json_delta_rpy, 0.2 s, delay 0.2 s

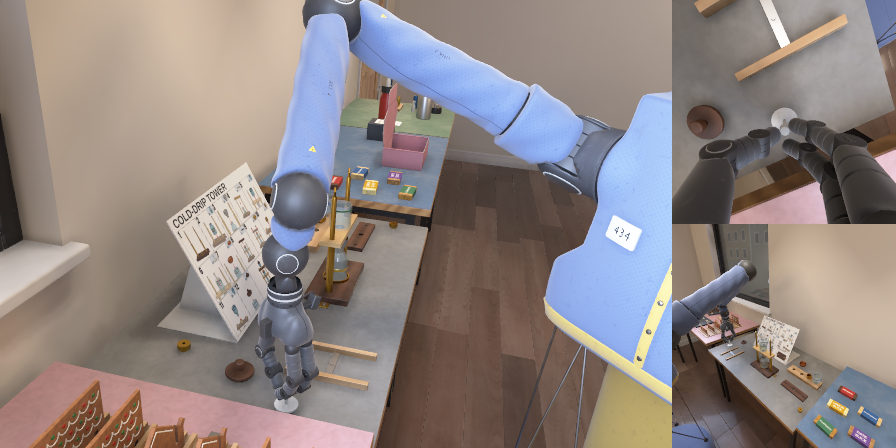R 699 -263 58, -1 0 -100, -31 95 0, 5, tips 0 -15 177, 15 15 178, -15 9 178. Base. Camera 1035 493 744, -45 -80 -40, -88 47 6

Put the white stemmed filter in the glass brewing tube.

{"arm": {"position": {"x": 0.0, "y": 0.1, "z": 0.4}, "grip": 0.00, "index": {"index_x": 0.0, "index_y": -1.2, "index_z": -0.6}}}
